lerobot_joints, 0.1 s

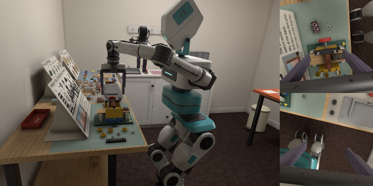R joints 138 57 -90 125 -44 106 -105, 261 -217 1082, 0 0 -100, 0 -100 0, 128. L joints 115 12 -102 71 115 -92 -37, 508 43 994, 0 0 -100, -100 8 0, 106. Torso joints 282. Base. Camera 676 1054 1327, -30 -90 -31, -95 29 5
{"right_j1.pos": 137.9, "right_j2.pos": 56.6, "right_j3.pos": -89.9, "right_j4.pos": 125.2, "right_j5.pos": -44.1, "right_j6.pos": 105.7, "right_j7.pos": -104.6, "right_grip.pos": 100, "left_j1.pos": 115.0, "left_j2.pos": 11.7, "left_j3.pos": -101.9, "left_j4.pos": 71.0, "left_j5.pos": 115.1, "left_j6.pos": -92.2, "left_j7.pos": -37.4, "left_grip.pos": 83, "t1.pos": 281.8, "forward.pos": 0.0, "left.pos": 0.0, "turn_left.pos": 0.0}

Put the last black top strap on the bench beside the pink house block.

{"right_j1.pos": 137.9, "right_j2.pos": 56.6, "right_j3.pos": -89.9, "right_j4.pos": 125.2, "right_j5.pos": -44.1, "right_j6.pos": 105.7, "right_j7.pos": -104.6, "right_grip.pos": 100, "left_j1.pos": 112.9, "left_j2.pos": 12.5, "left_j3.pos": -102.4, "left_j4.pos": 73.3, "left_j5.pos": 113.4, "left_j6.pos": -89.9, "left_j7.pos": -36.3, "left_grip.pos": 83, "t1.pos": 281.8, "forward.pos": 0.0, "left.pos": 0.0, "turn_left.pos": 0.0}
